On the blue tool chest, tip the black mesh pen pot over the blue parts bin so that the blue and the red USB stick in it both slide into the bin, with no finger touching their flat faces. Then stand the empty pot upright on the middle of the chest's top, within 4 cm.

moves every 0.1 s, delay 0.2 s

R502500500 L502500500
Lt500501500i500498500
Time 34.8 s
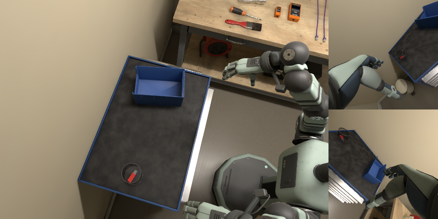C568 R568678350500600500404500529081t513490603i518589604m503590605r489590602e634682327 L532673246500600500596501472080t513510603i518411604m503411605r489410602e603683235

Lt500507497i500492496m500495498r500498499
Lt500513493i500486492m500490494r500492496
Lt499517489i500481487m500483488r500488493
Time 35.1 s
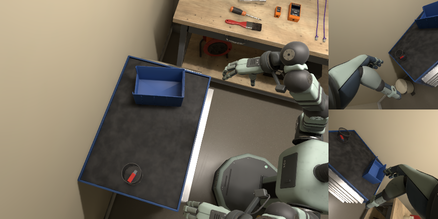C568 R568678350500600500404500529081t513490603i518589604m503590605r489590602e634682326 L532673246500600500596500472080t513511603i518410604m503410605r489410602e603683235

Lt500514489i500486490m500487491r500483488
Li500491492m500491493
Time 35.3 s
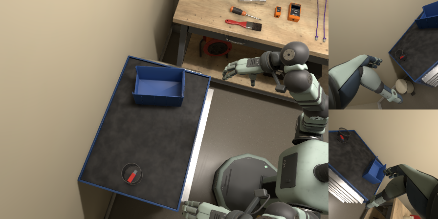C568 R568678350500600500404500529081t513490603i518589604m503590605r489590602e634682326 L532673246500600500596500472080t513520599i518403601m503403601r489405600e603683235

Li500496495m500494495r500492493
Lt500502498m500496497
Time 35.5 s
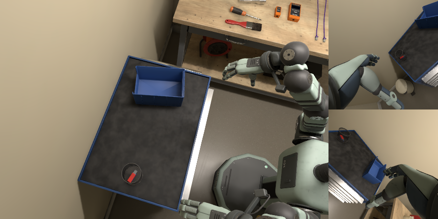C568 R568678350500600500404500529081t513490603i518589604m503590605r489590602e634682326 L532673246500600500596500472080t512529592i518393593m503394595r489394592e603683235

Lt500501499
L496505501504499500500
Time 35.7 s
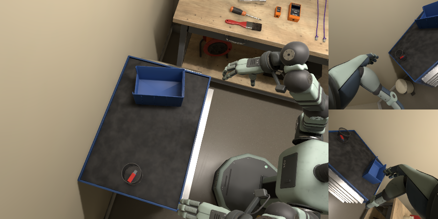C568 R568678350500600500404500529081t513490603i518589604m503590605r489590602e634682326 L532673246500600500596500472080t513531590i518391590m503390592r489390589e603683235

L487514503509497499500
L475525504515496497500
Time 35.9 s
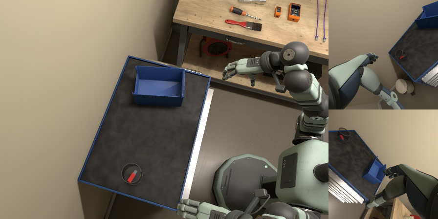C568 R568678350500600500404500529081t513490603i518589604m503590605r489590602e634682326 L532674246500600501596501472080t513531589i518390589m503389591r489389588e603683235

L463535506521494496500
L456539506524493496500e471518483
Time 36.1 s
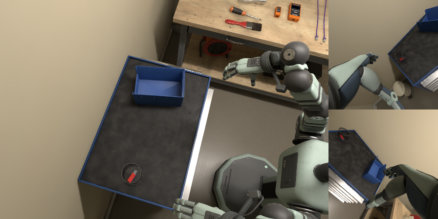C568 R568678350500600500404500529081t513490603i518589604m503590605r489590602e634682326 L528677247501600509597502475080t513531589i518390589m503389591r489389588e603683234

L455540506525493496500e467523484
L456538506524493497500e466528485
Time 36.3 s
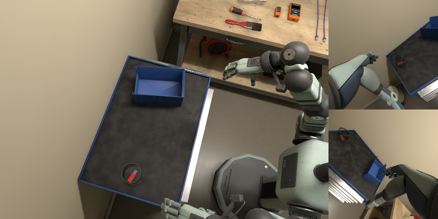C568 R568678350500600500404500529081t513490603i518589604m503590605r489590602e634682326 L519685249503596526598502480080t513531589i518390589m503389591r489389588e598685230

R502499500 L457538506524493497500e466532488
L457539507524493497500
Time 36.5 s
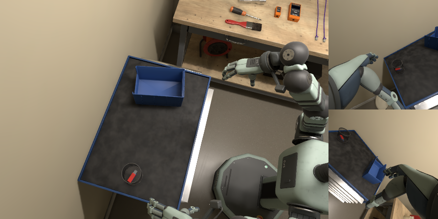C568 R568678350500600500404500529081t513490603i518589604m503590605r489590602e634681326 L509694251504590543599502485080t513531589i518390589m503389591r489389588e592690227

L457540507525493496500
L459541509525493496500
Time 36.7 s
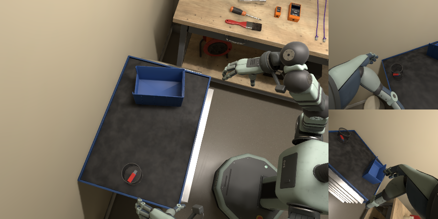C568 R568678350500600500404500528081t513490603i518589604m503590605r489590602e634682326 L499702252504581559600502491080t513531589i518390589m503389591r489389588e585696224

L462542511525493496500e476540495
L469540512524493496500e481538485
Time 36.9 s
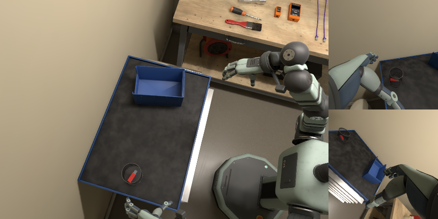C568 R568678350500600500404500529081t513490603i518589604m503590605r489590602e634682326 L489710254503569573600500496080t513531589i518390589m503389591r489389588e578704222

L477534512522493497500e486538475
L483530511520494498500e488541473
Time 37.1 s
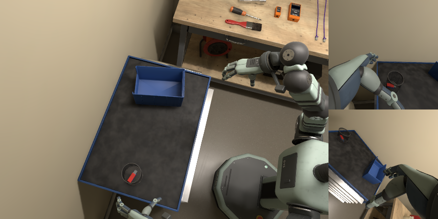C568 R568678350500600500404500529081t513490603i518589604m503590605r489590602e634682326 L481720257501554584600497501080t513531589i518390589m503389591r489389588e573712221

L488528512519495498500
L492527513518495498500
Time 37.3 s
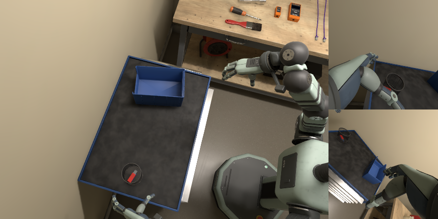C568 R568678350500600500404500528081t513490603i518589604m503590605r489590602e634682326 L476727259498541591600494505080t513531589i518390589m503389591r489389588e570720216

L496521511515495498500
L499515509511496499500
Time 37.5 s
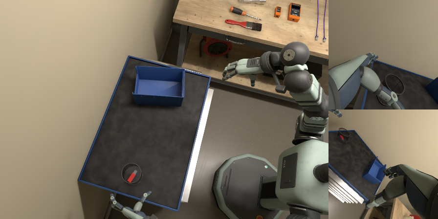C568 R568678350500600500404500529081t513490603i518589604m503590605r489590602e634681326 L473733262496528596599491507080t513531589i518390589m503389591r489389588e568730210

L502508506506498499500
hold
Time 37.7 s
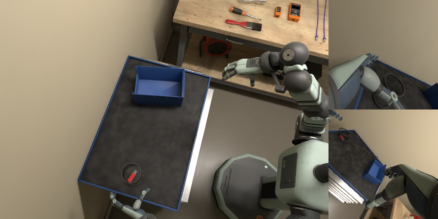C568 R568678350500600500404500529081t513490603i518589604m503590605r489590602e634681326 L471737264492519598599489510080t513531589i518390589m503389591r489389588e567739206

hold
hold
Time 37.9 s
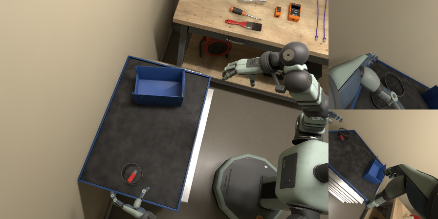C568 R568678350500600500404500529081t513490603i518589604m503590605r489590602e634681326 L471738265491515598599488511080t513531589i518390589m503389591r489389588e567743204

hold
hold
hold
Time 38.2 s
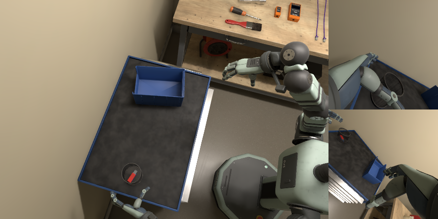C568 R568678350500600500404500529081t513490603i518589604m503590605r489590602e634681326 L471739265491515598599488510080t513531589i518390589m503389591r489389588e567744204

L504498502
hold
hold
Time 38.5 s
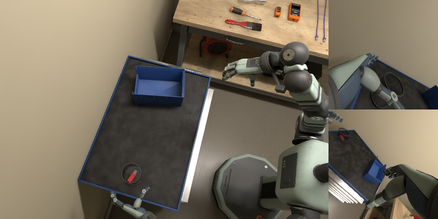C568 R568678350500600500404500529081t513490603i518589604m503590605r489590602e634681326 L471739265492515598599488510080t513531589i518390589m503389591r489389588e567743204

hold
L501509507t500498502i500502502m500503502r500502502
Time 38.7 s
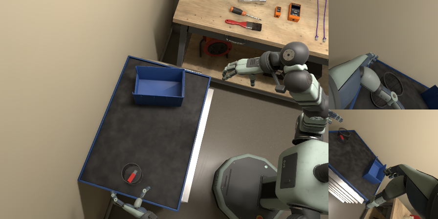C568 R568678350500600500404500529081t513490603i518589604m503590605r489590602e634681326 L472738265492515598599488510080t513531589i518390589m503389591r489389588e567744204

L501520514t500495505i500506505m500506505r500505505
L500527520t500492507i500509507m500509507r500508507
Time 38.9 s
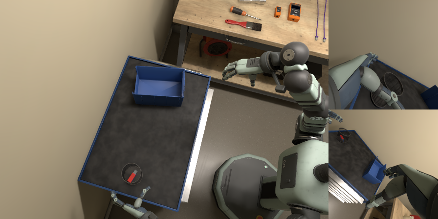C568 R568678350500600500404500529081t513490603i518589604m503590605r489590602e634681326 L472738265491515598599488510080t513531589i518390589m503389591r489389588e567744204

L499528524t500490508i500510508m500510508r500508506
L500524525t500492505i500504503m500505504r500507504
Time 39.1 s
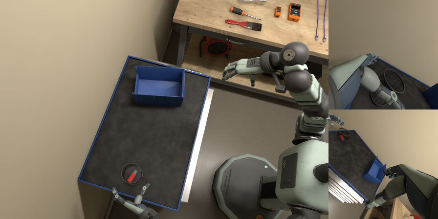C568 R568678350500600500404500529081t513490603i518589604m503590605r489590602e634681326 L472743268492516598599488510080t513529591i518392591m503392593r489391590e567746204

L500518523i500504503m500504503r500505503
L501512519t500502498
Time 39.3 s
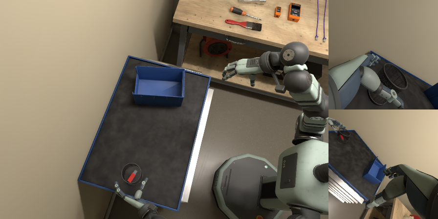C568 R568678350500600500404500529081t513490603i518589604m503590605r489590602e634681326 L471750274492516598599488510080t513522597i518400598m503399599r489398595e566750206

L501508514t500499499i500507503m500505501
L502503508t500502499i500501501m500501500
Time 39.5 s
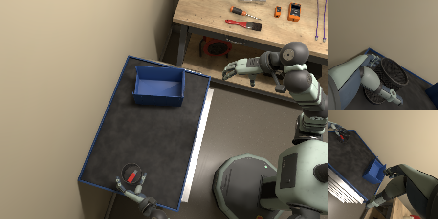C568 R568678350500600500404500529081t513490603i518589604m503590605r489590602e634681326 L470754279492516598599488510080t513519599i518401598m503401600r489401597e566752209

Lt500498502
Lt500496502i500502500m500501500
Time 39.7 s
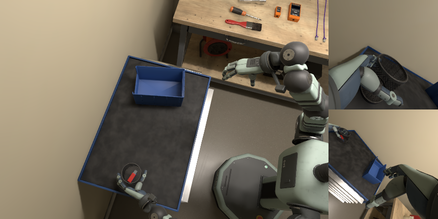C568 R568678350500600500404500529081t513490603i518589604m503590605r489590602e634681326 L470755281492516598599488510080t513520598i518405600m503404601r489402597e565753211

Lt500499501i500500499m500499500
hold
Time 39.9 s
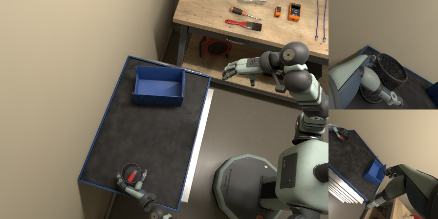C568 R568678350500600500404500529081t513490603i518589604m503590605r489590602e634681326 L470755281492515598599488510080t513520599i518403600m503403601r489402597e565753211

hold
L501499500i500499500
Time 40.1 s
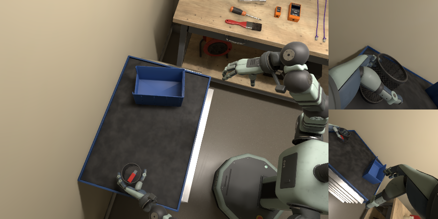C568 R568678350500600500404500529081t513490603i518589604m503590605r489590602e634681326 L470755281492515598599488510080t513517599i518405600m503403601r489402597e565753211

hold
hold
hold
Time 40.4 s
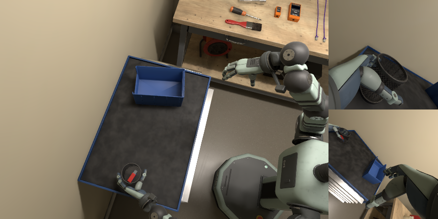C568 R568678350500600500404500529081t513490603i518589604m503590605r489590602e634681326 L470755281492515598599488510080t513519599i518403599m503402601r489402597e565753212

L502499503t500495502i500502502m500504502r500503502
L502500505t500492504i500506504m500508504r500507504
Lt500490505i500509505m500510504r500510504
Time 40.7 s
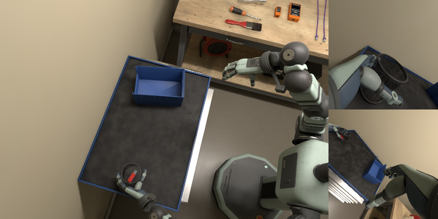C568 R568678350500600500404500529081t513490603i518589604m503590605r489590602e634681326 L470755281492516598599488510080t513519599i518403599m503402601r489402597e565753212

Lt500490503i500510504m500511502r500511503
Lt500494502i500502501m500511501r500511501
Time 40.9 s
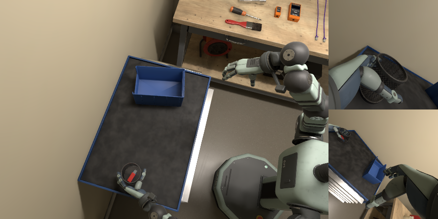C568 R568678350500600500404500529081t513490603i518589604m503590605r489590602e634681326 L470755282492515598599488510080t513515601i518405601m503406603r490405599e565753212

Lt500501500m500505500r500506500
Lm500500501r500501500
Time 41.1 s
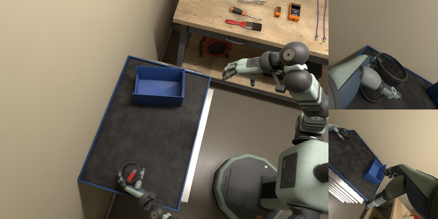C568 R568678350500600500404500529081t513490603i518589604m503590605r489590602e634681326 L470756282492515598599488510080t513511603i518409604m503413605r490412602e565753212

Lt500490502i500506502m500501500r500502501
Lt500480504i500511503m500503500
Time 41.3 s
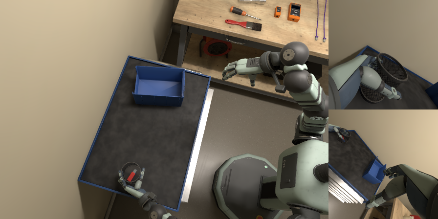C568 R568678350500600500404500529081t513490603i518589604m503590605r489590602e634681326 L470756282492515598599488510080t513513602i518409603m503417605r489414601e565753212

Lt500476504i499513504m500507500r500504501
Lm500508500
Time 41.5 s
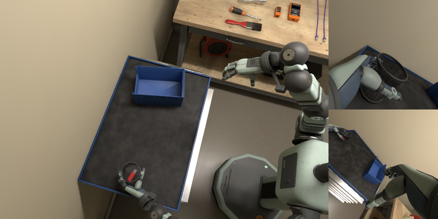C568 R568678350500600500404500529081t513490603i518589604m503590605r489590602e634681326 L470756282492515598599488510080t513510603i518411604m503417605r489414602e565753212

Lt500476504i499515503m500514500r500505501
L502493501m500513499
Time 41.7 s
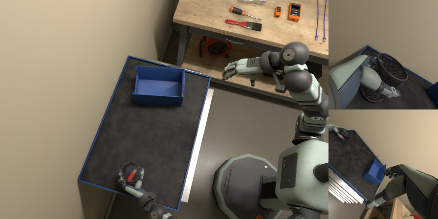C568 R568678350500600500404500529081t513490603i518589604m503590605r489590602e634681326 L470756282492515598599488510080t512508604i518412605m503417605r489414602e565753212

L502485502500500501500t501474504m500512499r500504501
L505473509498501505500i500511502m500511499r501503501
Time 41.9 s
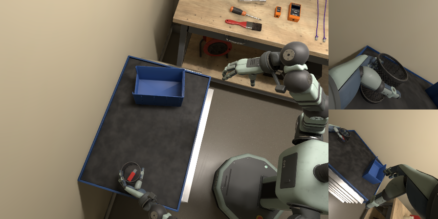C568 R568678350500600500404500529081t513490603i518589604m503590605r489590602e634681326 L470756282492515598599488510080t512509604i518412605m503418606r489414602e565753212

L510466518495503510500
L517465533492504516500e499490511
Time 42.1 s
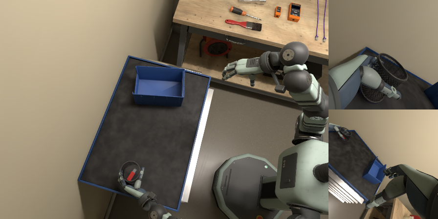C568 R568678350500600500404500529081t513490603i518589604m503590605r489590602e634681326 L470752283491516598599489510080t513510603i517415605m503418606r489414602e565752213

L523470546490504520500e498496514
L526475554490503522500e498499517
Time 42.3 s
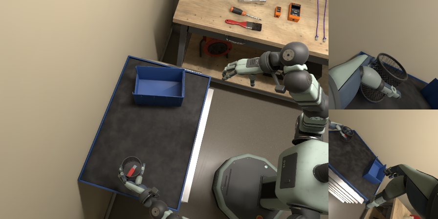C568 R568678350500600500404500529081t513490603i518589604m503590605r489590602e634681326 L472745287492519598600499508080t513509604i517415605m503417605r489414602e565749213

L526478558492503523500
L527480559493503523500t499474503m501513499
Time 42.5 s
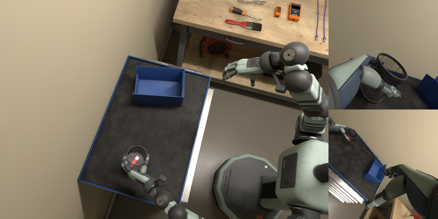C568 R568678350500600500404500529081t513490603i518589604m503590605r489590602e634681326 L477739298492526596599515505080t513509604i517415605m503417605r489414602e564748216

L527481558493502522500
L528481559493501522500
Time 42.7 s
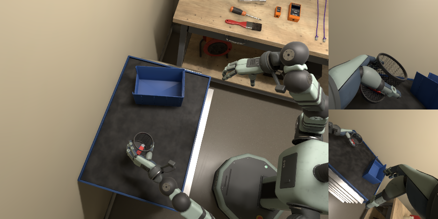C568 R568678350500600500404500528081t513490603i518589604m503590605r489590602e634682326 L482735311489530595595531501080t513509604i517415605m503417605r489414602e564747220

L526482557493500521500e502493540
L523485549494500518500e504495537
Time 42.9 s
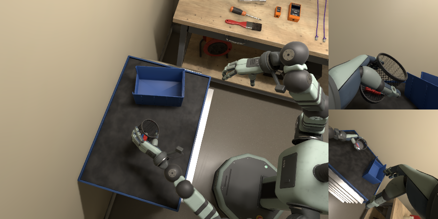C568 R568678350500600500404500529081t513490603i518589604m503590605r489590602e634682326 L487732323485533593588547498078t513507604i517415605m503418605r490414602e563746225

L518489537496500514500e504496531
L510493520498500508500
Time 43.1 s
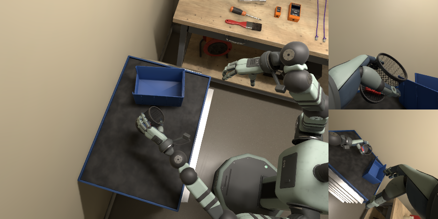C568 R568678350500600500404500529081t513490603i518589604m503590605r489590602e634682326 L492728335480535591580559495078t513507604i517415605m503418605r490414602e564744233

hold
L501499498500500501500
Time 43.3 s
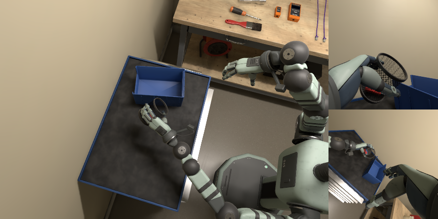C568 R568678351500600500404500529081t513490603i518589604m503590605r489590602e634681326 L495726343477536590575566493078t513507604i517415605m503418605r490414602e565743240

hold
hold
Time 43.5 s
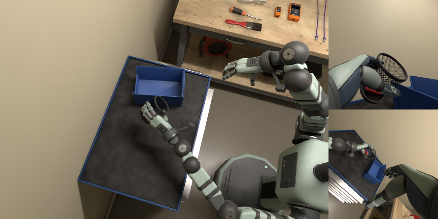C568 R568678350500600500404500529081t513490603i518589604m503590605r489590602e634681326 L495726343476536590574567493077t513507604i517415605m503418605r490414602e565743241

hold
hold
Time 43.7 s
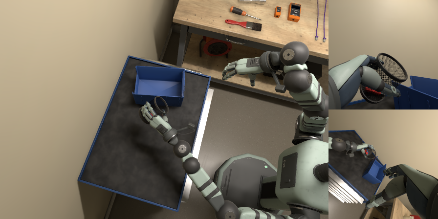C568 R568678350500600500404500529081t513490603i518589604m503590605r489590602e634681326 L495726343476536590574567493077t513507604i517415605m503418605r490414602e565743241

L502499499
L502500498
hold
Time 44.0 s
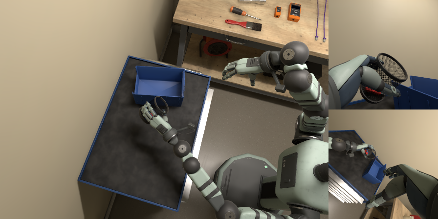C568 R568678350500600500404500529081t513490603i518589604m503590605r489590602e634681326 L495726343476536590574567493077t513507604i517415605m503418605r490414602e565743241

Lt498477503m500514500r500504501
hold
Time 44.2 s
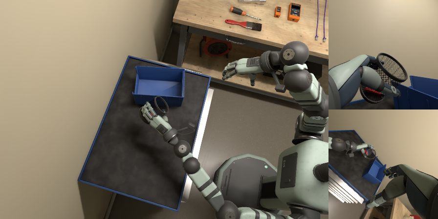C568 R568678350500600500404500529081t513490603i518589604m503590605r489590602e635681326 L495726343476536590574567493077t513507604i517415605m503418605r490414602e565743241

hold
L508495515498499506500t498475503i501509502m500513499
